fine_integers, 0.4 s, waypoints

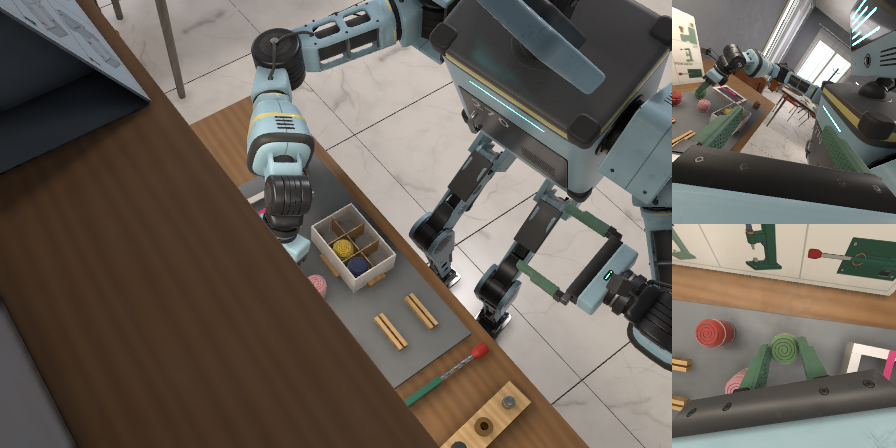R 637 -143 59, 34 7 -94, 19 -98 -1, 39. L 354 220 310, -1 -100 -7, -94 -2 34, 110. Camera 1011 357 1232, -40 -36 -84, -70 71 3
63728,-14305,5937,-30391,-2912,-5435,3866,35366,21972,30962,14081,-9936,9138,11000

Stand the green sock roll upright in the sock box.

61257,-14335,11194,-30392,-2909,-5437,64,35359,21974,30973,14080,-9936,9138,11000
